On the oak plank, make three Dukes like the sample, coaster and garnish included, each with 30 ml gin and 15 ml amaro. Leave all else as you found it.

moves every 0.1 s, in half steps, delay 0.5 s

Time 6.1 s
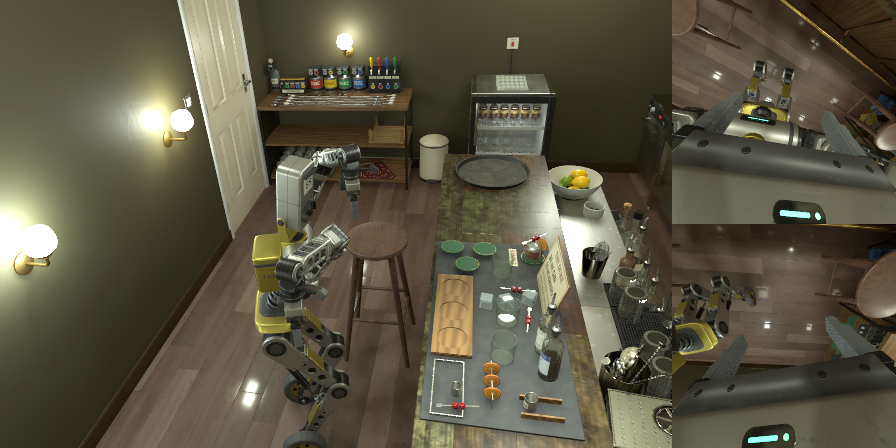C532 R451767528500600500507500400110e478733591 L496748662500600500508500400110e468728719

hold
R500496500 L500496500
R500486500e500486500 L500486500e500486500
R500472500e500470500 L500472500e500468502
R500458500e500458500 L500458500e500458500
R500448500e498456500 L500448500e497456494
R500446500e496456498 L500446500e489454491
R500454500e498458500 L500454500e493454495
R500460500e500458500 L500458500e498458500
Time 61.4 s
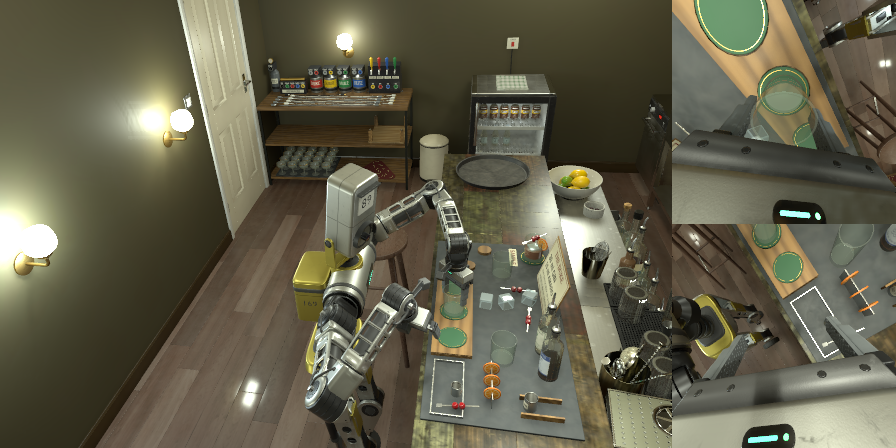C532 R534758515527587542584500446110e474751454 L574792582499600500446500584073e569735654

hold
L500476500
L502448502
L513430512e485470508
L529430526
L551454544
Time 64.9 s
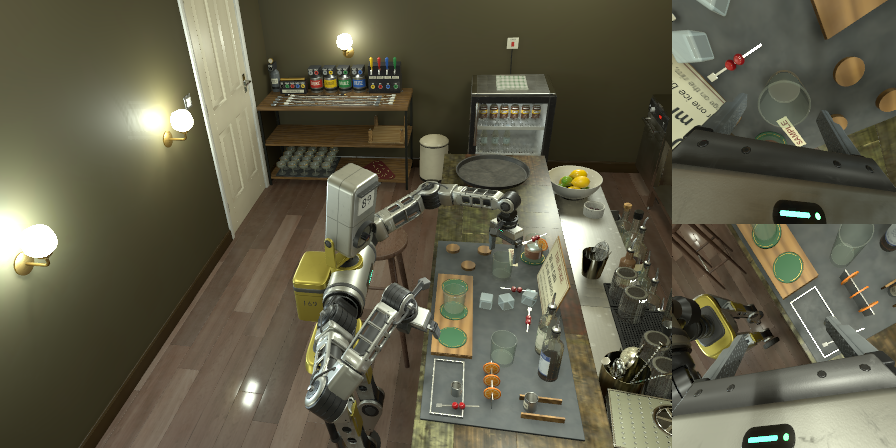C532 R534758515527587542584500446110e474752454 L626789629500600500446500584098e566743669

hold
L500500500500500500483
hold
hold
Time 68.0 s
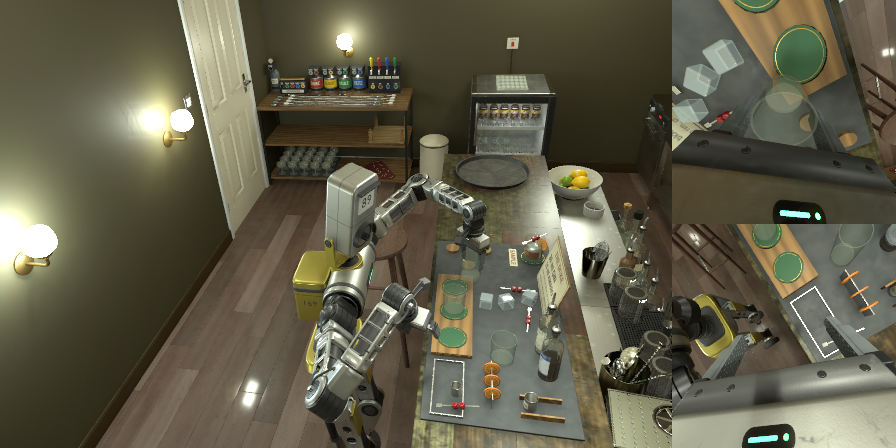C532 R534758515527587542584500446110e474751454 L592785616501600500447500585073e559740679

L496498498
hold
hold
hold
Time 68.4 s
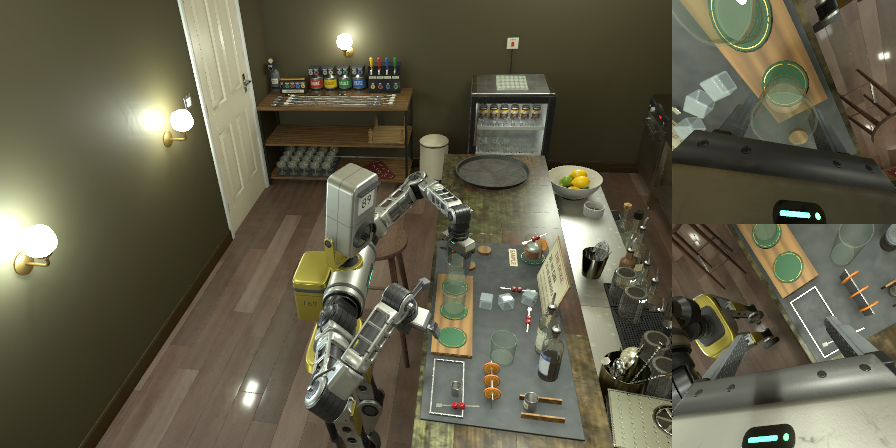C532 R534758515527587542584500446110e474751454 L581785612500600500446500584073e557738680

L500518500
L498534498
L498534498
L500524500
L500512500
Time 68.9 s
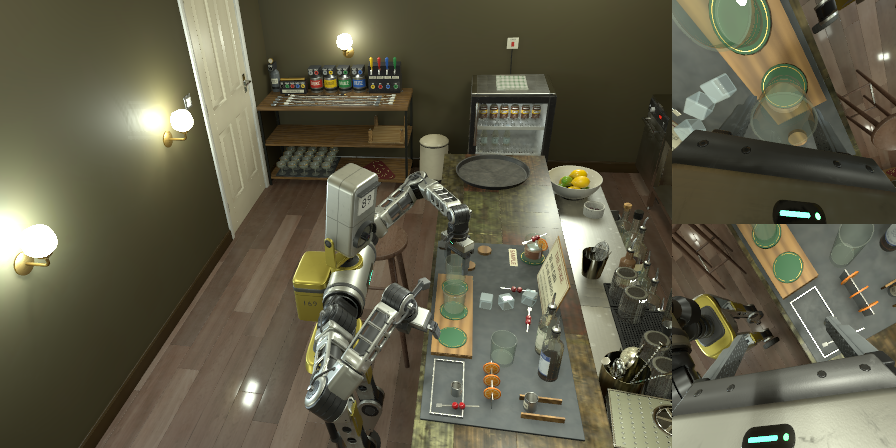C532 R534758515527587542584500446110e474751454 L580785612500600500446500584073e557738680

L500504500
L500500500
L500502500500502500521
hold
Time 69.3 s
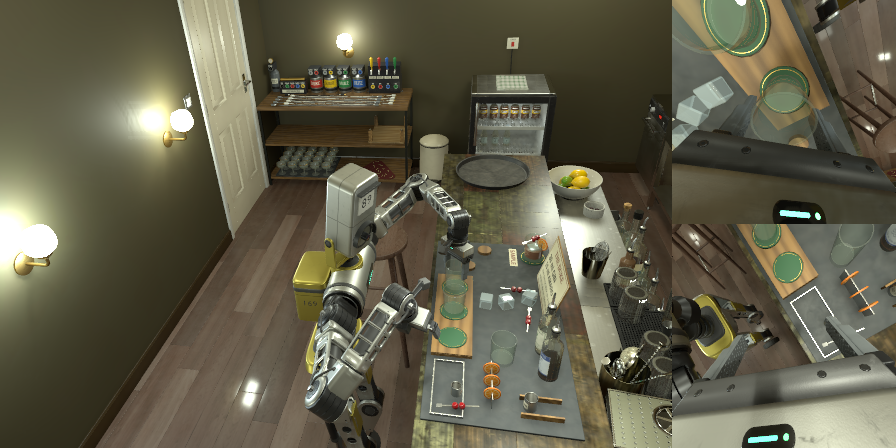C532 R535758515527587542584500446110e474751454 L580790612500600500446500584073e558740680

hold
hold
hold
hold
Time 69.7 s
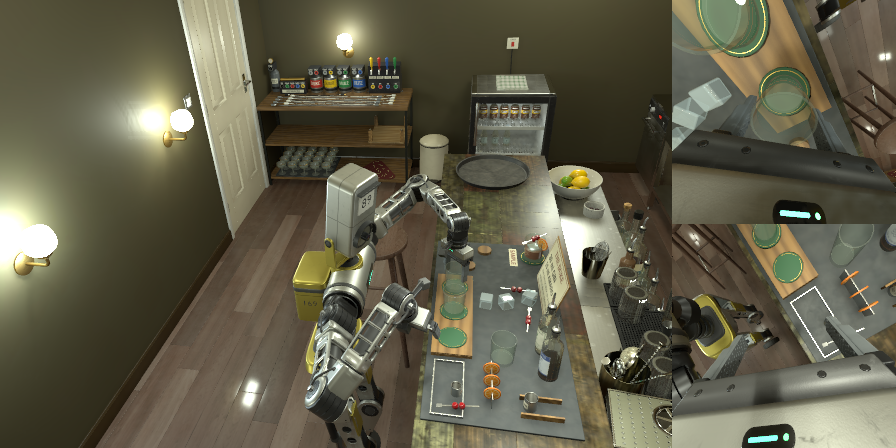C532 R534758515527587542584500446110e474751454 L580792612500600500446500584073e558741680

R524508505496504503500 L500470500
R549516510493508509500 L500442502500498500500
R575524517488512513500 L501430508498490502500e486468500
R588526521486516514495 L502432514498480502500e483472506
R594528521484518514500 L504450521496472500500
R596530520484520514500 L505474527496466500505
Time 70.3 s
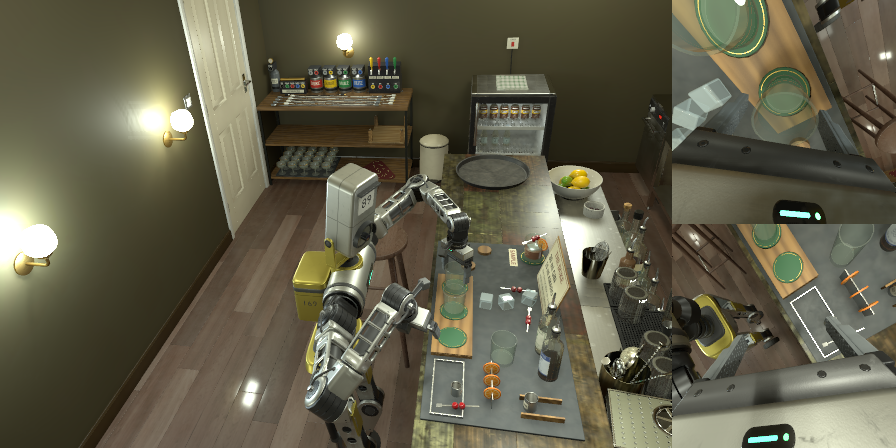C532 R534758515527587542584500446110e474751454 L580792612500600500447500585094e558741680

R596530522484520514497e596456544 L505488529496462502500
R596530522484518514494e594458554 L505492529496462502507
R596528522484518514500e593466561 L505492529496462500500
R596528520484518514500e594476570 L505490529496462500505
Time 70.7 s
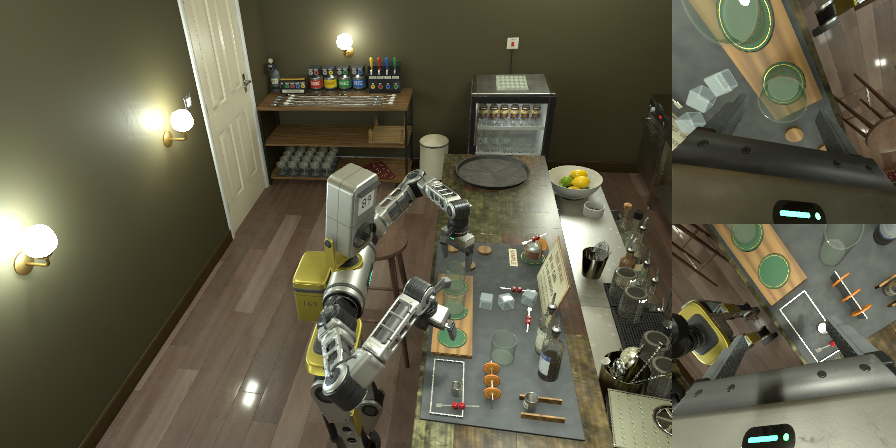C532 R549763518522592533579503439105e487742456 L580779613500600499441501581094e556736681

R596528520484518514500e592486575 L505490529496462500500
R592528521486518514500e589494583 L505490529496462500500
R580524518486516512500e575500579 L505492527496462500500
R565518514489512509500e558504569 L505492527496462502500
